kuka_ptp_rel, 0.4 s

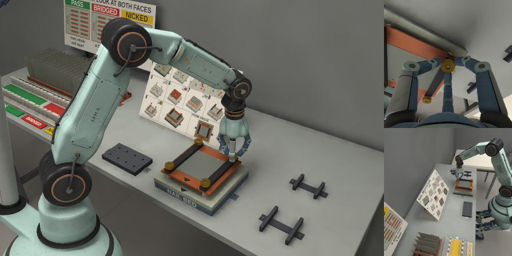R joints 28 20 99 6 52 62, 418 -229 98, 0 0 -100, -7 -100 0, 29, tips 0 -23 146, 20 11 147, -19 11 147. Torso joints 179. Base. Camera -411 -712 853, 65 51 -56, 60 -80 -4

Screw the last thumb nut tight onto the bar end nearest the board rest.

GRIP(7.8)
SET_thumb({thumb_x 0.0, thumb_y 17.5, thumb_z -8.3})
SET_index({index_x -22.2, index_y -12.8, index_z -13.5})
SET_middle({middle_x 22.6, middle_y -12.9, middle_z -14.9})
